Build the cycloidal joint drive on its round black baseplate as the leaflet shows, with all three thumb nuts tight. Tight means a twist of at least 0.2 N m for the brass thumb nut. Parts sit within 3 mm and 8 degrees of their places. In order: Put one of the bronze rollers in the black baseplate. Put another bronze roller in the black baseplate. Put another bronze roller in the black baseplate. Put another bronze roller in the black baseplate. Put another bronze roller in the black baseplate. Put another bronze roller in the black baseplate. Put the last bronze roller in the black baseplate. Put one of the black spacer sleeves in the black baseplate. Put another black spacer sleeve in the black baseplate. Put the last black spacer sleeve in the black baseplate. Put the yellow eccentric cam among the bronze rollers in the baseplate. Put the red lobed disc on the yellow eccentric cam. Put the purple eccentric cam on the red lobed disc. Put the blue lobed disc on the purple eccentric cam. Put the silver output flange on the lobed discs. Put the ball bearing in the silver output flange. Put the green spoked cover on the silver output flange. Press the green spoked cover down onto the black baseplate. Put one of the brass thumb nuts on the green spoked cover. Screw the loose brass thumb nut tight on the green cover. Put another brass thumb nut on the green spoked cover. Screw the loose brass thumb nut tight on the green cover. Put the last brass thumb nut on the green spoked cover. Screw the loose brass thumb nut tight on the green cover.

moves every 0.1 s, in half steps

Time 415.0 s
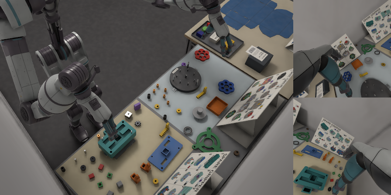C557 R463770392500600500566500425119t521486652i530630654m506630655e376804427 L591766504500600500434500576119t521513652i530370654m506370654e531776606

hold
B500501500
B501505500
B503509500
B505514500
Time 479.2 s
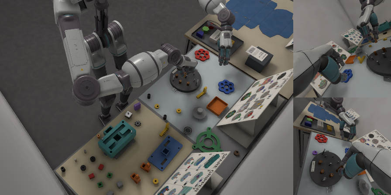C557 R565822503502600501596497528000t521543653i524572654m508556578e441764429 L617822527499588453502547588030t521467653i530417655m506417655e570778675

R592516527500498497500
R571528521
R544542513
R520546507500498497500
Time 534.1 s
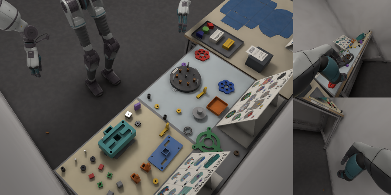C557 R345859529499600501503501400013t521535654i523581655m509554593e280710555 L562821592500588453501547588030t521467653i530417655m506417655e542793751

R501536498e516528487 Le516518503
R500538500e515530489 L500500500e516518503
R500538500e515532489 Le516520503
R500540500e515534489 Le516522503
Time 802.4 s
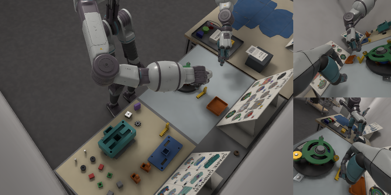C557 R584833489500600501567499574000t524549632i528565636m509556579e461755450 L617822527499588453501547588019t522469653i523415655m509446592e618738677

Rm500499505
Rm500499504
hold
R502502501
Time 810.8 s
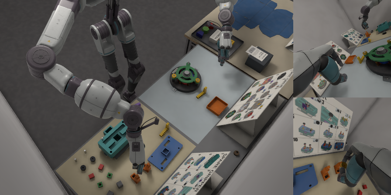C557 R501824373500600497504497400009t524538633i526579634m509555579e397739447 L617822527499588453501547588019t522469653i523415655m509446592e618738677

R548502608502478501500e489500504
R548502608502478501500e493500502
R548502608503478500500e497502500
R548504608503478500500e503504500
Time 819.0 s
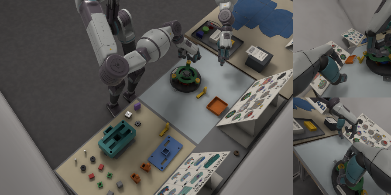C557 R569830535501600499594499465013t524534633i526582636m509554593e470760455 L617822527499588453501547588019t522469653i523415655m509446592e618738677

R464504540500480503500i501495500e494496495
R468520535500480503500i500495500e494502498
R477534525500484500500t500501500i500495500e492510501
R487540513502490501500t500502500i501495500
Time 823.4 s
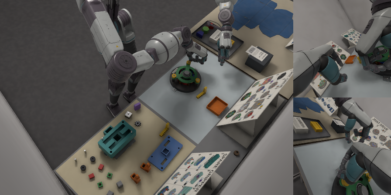C557 R583837535500600499598499478000t528548633i528564634m509555582e479759458 L617822527499588453501547588019t522469653i523415655m509446592e618737677

R439504535i501496498m500501498e477518494
R412498528i501496498m500501498e454516483
R406498512t498501499i501500500m500500498e443508478
R419500500t499501499m500499501e444502479
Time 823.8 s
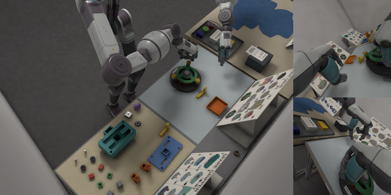C557 R570838541501600499598499479000t526548633i528564635m509556579e471762456 L617822527499588453501547588019t522469653i523415655m509446592e618738677

R452502486m500499504e457496482
R482502477i500499499m500499505
R511502478
R527498483m500500502
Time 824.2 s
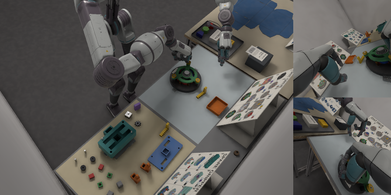C557 R562838538501600500598499479000t525548633i529563634m509555583e464762453 L617822527499588453501547588019t522469653i523415655m509446592e618738677

R541500482
R552500478t499502499i499503501m500500501e525488505
R556502479m500500501e530488507
R555500481t500501499e530490507
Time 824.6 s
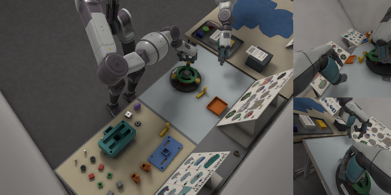C557 R570838536501600499598499480000t524547633i529564634m509555585e470760455 L617822527499588453501547588019t522469653i523415655m509446592e618737677

R550500484i500499500e528494508
R548500483t499505498i501497499
R534500484t497509497m500500498
Ri500497499m500500496
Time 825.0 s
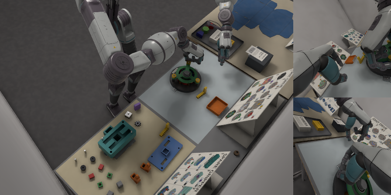C557 R579838535500600499598499479000t529546633i529563634m509555585e475759457 L617822527499588453501547588019t522469653i523415655m509446592e618737677

hold
R503502490m500500497
R506502490m500501497
R523502488t495504498i500499499m500501497
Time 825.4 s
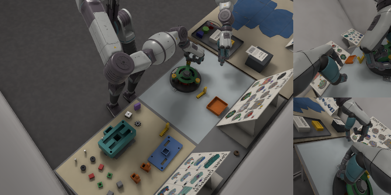C557 R579838535501600499598499478000t529547633i528563634m509555580e476759457 L617822527499588453501547588019t522469653i523415655m509446592e618738677

R535502490t495502499i500501500m500501500
R519504508m500499503
R485506527m500499505e505508504
R440506534m500499504e478512492
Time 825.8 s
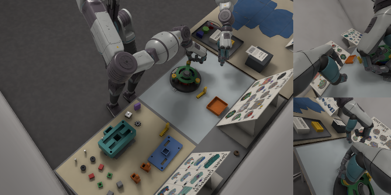C557 R582838537500600499598500478000t525548633i528565635m509555582e479760459 L617823527499588453501547588019t522469653i523415655m509446592e618738677

R410498526m500500503e454510483
R405498514e441508480
R419500500e444504479
R452502486i500498500e457496482
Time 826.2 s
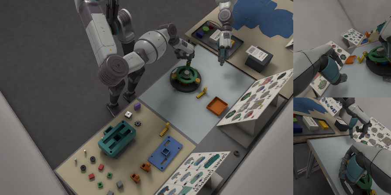C557 R564837541502600499598498479000t525548633i528565635m509555585e468762455 L617822527499588453502547588019t522469653i523415655m509446592e618738677

R484504476t500502500
R512500476
R526500485t500502499m500500501
R541500482i500501500
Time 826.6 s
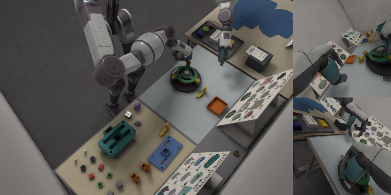C557 R563838538501600499598499480000t524546634i528561634m509555585e465761453 L617822527499588453501547588019t522469653i523415655m509446592e618738677

R552500478i500503501
R560502475t500504499i500504501m500500501e530486507
R558504478t500503499e530488507
R553502484e529492509
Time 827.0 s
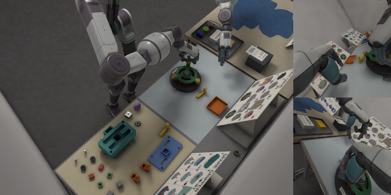C557 R573838536501600499598499480000t527546634i529564635m509555586e471759455 L617822527499588453501547588019t522469653i523415655m509446592e618738677

R550500484t498505498i500497499m500500499e526496509
R553500484t496508497i500496498m500500497e526494509
R549502489m500500496e526496509
R520502507m500500496e516504509
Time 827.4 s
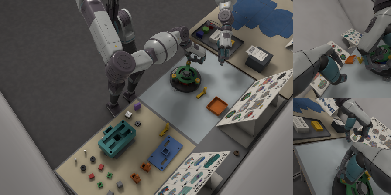C557 R582837535500600499598499479000t528547633i528563635m509555583e478758458 L617822527499588453501547588019t522469653i523415655m509446592e618738677

R484504528m500500496e503512505
R439502535t499506497i501496498m500501497e477516494
R412500528t499503498i501498499m500501497e454514483
R406500512t499501499i500500499m500501500e443510478
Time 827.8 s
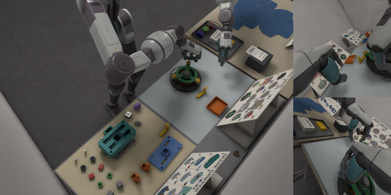C557 R573838540501600499598499479000t526549633i528564635m509556579e474761457 L617822527499588453501547588019t522469653i523415655m509446592e618738677

R420500498m500499503e444504479
R453500484m500499505e457496482
R482502477i500499500m500499504e473490485
R510502479m500500503
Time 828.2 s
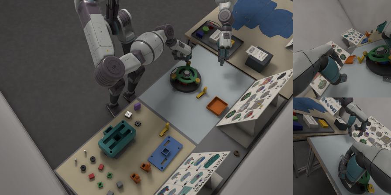C557 R561838538501600499598499479000t525548633i528566635m509555583e465761453 L617822527499588453501547588019t522469653i523415655m509446592e618738677

R526500485
R541500482
R552500478i500503501
R560502475t499503498e530488507
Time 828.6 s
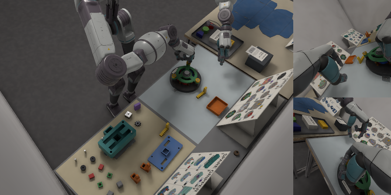C557 R565838538501600499598499481000t525546633i529561634m509555585e468760454 L616822528499588453501547588019t522469653i523415655m509446592e618738677

R558504478e530488507
R553502484
R551498483t498505498i500497499
R553500484t497508497m500500498
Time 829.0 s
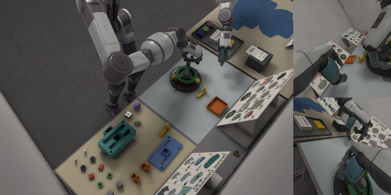C557 R576838536501600499598499479000t528545633i529565635m509555585e475759456 L617822527499588453501547588019t522469653i523415655m509446592e618738677

R549500489m500500497
R520504507t497507498m500500496e518500510
R484506528i501497499m500500497e505508504
R440504534t499506498m500501497e478516495
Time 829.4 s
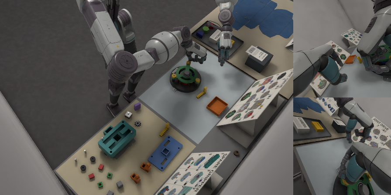C557 R581838537500600499598500479000t526548633i528564635m509555581e479759458 L617822526499588453501547588019t522469653i523415655m509446592e618738677

R412500528t499503499i500498499m500501497e454516483
R406498512t499501499i500500499m500501500e443508478
R419500500m500499503e444504479
R452502486t499501499m500499505e457496482
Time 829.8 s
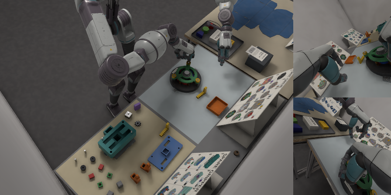C557 R564838541502600499598498479000t525548633i529565635m509556580e468761455 L617822527499588453501547588019t522469653i523415655m509446592e618738677

R482502477i500499500m500499504
R511502478m500500503
R524500484
R522500490
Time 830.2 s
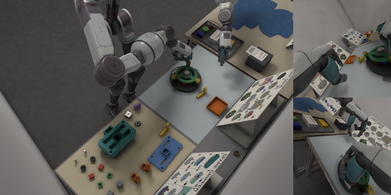C557 R563838538501600500598499480000t525547633i529562634m509555584e465760453 L617822527499588453501547588019t522469653i523415655m509446592e618738677

Rm500500501
Rt499502499i499504501
R509502489502502501500
hold
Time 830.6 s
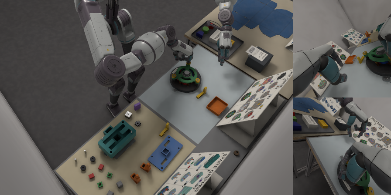C557 R563838538501600499598499480000t524546633i529561633m509555585e466760453 L617822527499588453501547588019t522469653i523415655m509446592e618738677

R510502488t500502499
R527502483i500505502
R546502479t500502499
R558502478t500502499e533488507
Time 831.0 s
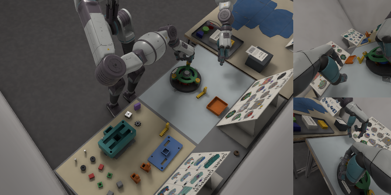C557 R567837538502600499598498481000t524545633i529561633m509555585e468760454 L616822527499588453502547588019t522469653i523415655m509446592e618738677

R561506478i499506502
R557506482
R554502483t499504499i500499500
R553498484t497509497i501497499m500500499
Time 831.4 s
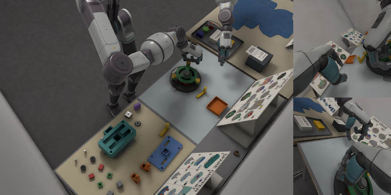C557 R577838535501600500598499479000t528542634i529566635m509555585e475759456 L617822527499588453501547588019t522469653i523415655m509446592e618738677

R549500489t496511496i500496498m500500497e528490510
R520502507i500497499m500500496
R484506528m500500496
R439506535m500501497e478518495
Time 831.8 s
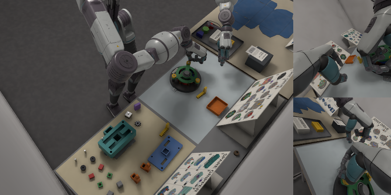C557 R581838537500600500598500479000t525549632i529564634m509555581e479759458 L617823527499588453501547588019t522469653i523415655m509446592e618738677

R412500528t499503499i500498499m500501497e456512484
R406498512t499501500i499500500m500500499e444508479
R419500500m500499503e446506481
R453502484m500499504e457496482
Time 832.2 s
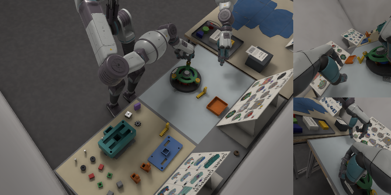C557 R563838541501600500598499479000t525548633i528565635m509555580e468761455 L617822527499588453501547588019t522469653i523415655m509446592e618738677

R484502476m500500504e475490487
R511500478m500500503
R526500485
R540500484t500501499i500501501
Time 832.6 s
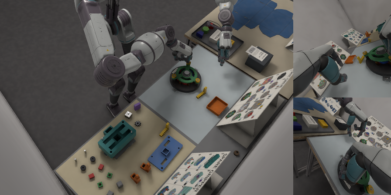C557 R563838538501600500598499480000t524546633i528561633m509555584e465760453 L617822527499588453501547588019t522469653i523415655m509446592e618738677

R552502481i500504501
R561506478m500500501e534490510
R561510480t500503499e535490511
R557510482e532494511
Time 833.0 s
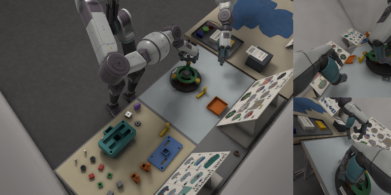C557 R572837536501600499598499480000t525545633i529563633m509555585e472758455 L617822527499588453501547588019t522469653i523415655m509446592e618738677

R554504483t499504499i500500501e528496510
R554500483t497509497i500497499m500500499e528494510
R547498487t496510496i500496498m500500497e527494512
R520502507t496508497m500500496e518502510
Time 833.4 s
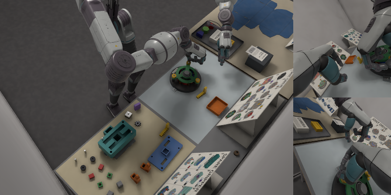C557 R581837535501600499598499479000t528547633i528564634m509555585e478757457 L617822527499588453501547588019t522469653i523415655m509446592e618737677

R483508530m500500496e505514507
R441506536m500501497e478520495
R412500528t499503499i500498500m500501497e456514484
R406500512t499501499i500500501m500500499e444510479
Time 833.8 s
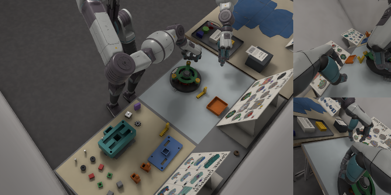C557 R573838540501600500598499479000t525548633i528565634m509556580e475760457 L617822527499588453501547588019t522469653i523415655m509446592e618738677

R419500500m500499502e446506481
R452500486t499501499m500499504e457496482
R484502476m500500504
R511502478m500500503
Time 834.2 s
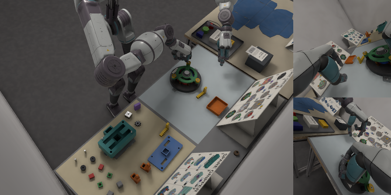C557 R561838539501600500598499479000t525548633i528565635m509555582e465760453 L617822527499588453501547588019t522469653i523415655m509446592e618738677

R526500485m500500502
R540500484i500502500
R552502481m500500501
R561506480t500503499e535488508
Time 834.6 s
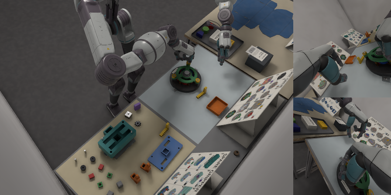C557 R567836537502600499598498480000t524545633i529561633m509555585e468759454 L616821527499588453502547588019t522469653i523415655m509446592e618737677

R561510480i500505502
R557510482
R554504483t499505498i500499500m500500501
R552498481t497509496i500497498m500500499
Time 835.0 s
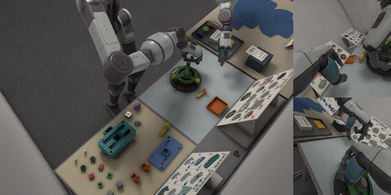C557 R577838536500600500598499479000t528543634i529565635m509555585e475758456 L617822527499588453501547588019t522469653i523415655m509446592e618738677

R550496487t496510496i500496498m500500497e528488510
R537484500m500500496e528482508
R520472517t498506498m500500496
R506474518m500501497
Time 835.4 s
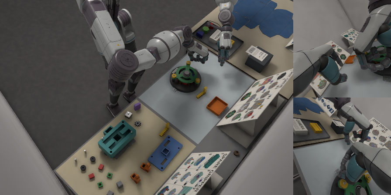C557 R585835536500600500598500479000t525549632i528564634m509555581e481755458 L617823527499588453501547588019t522469653i523415655m509446592e618738677

Rt499503499i500498499m500501497
Rt499501499i500500501m500501500
Rm500499503
R503500500t499501499m500499504
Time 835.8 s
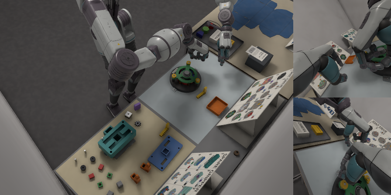C557 R585833537501600500598499479000t525548633i528565635m509555580e481755458 L617822527499588453501547588019t522469653i523415655m509446592e618738677

Ri500499499m500499504
R503500500
R503500500m500500502
hold
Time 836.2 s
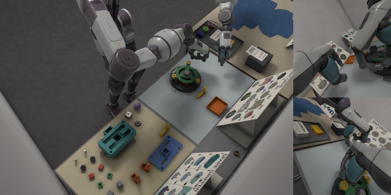C557 R585833537501600500598499479000t524548633i528565635m509554584e482755458 L617822527499588453501547588019t522469653i523415655m509446592e618738677

R502500501
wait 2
Rt500500501i500500501m500500501
Rt500490511i498514514m499498514
Rt499470520i500537521m498511543
